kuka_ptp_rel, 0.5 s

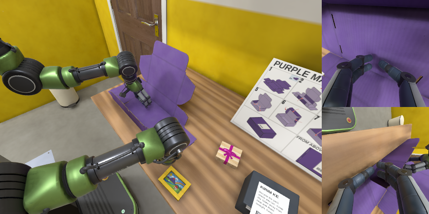R joints 14 -11 103 8 -92 -95, 407 -178 851, 11 74 -67, 10 66 74, 4, tips 0 -11 146, 12 11 147, -12 10 147. L joints -23 5 89 -19 -93 -60, 516 32 845, 21 -39 -90, -3 91 -41, 13, tips 0 16 145, 12 -14 147, -12 -14 147. Torso joints 716. Base. Camera 247 -448 1371, 42 56 -71, 78 -63 -3

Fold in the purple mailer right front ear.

R: PTP_REL {A1 -9.68, A2 8.11, A3 -8.50, A4 0.95, A5 -3.54, A6 8.32}
R: GRIP(0.0)
R: SET_thumb({thumb_x 0.0, thumb_y 8.8, thumb_z -3.4})
R: SET_index({index_x 0.0, index_y -6.6, index_z -1.9})
R: SET_middle({middle_x 0.0, middle_y -7.1, middle_z -2.3})
L: PTP_REL {A1 -0.01, A2 -0.09, A3 0.15, A4 0.00, A5 -0.03, A6 0.00}
L: GRIP(41.2)
L: SET_thumb({thumb_x 0.0, thumb_y -1.3, thumb_z 0.0})
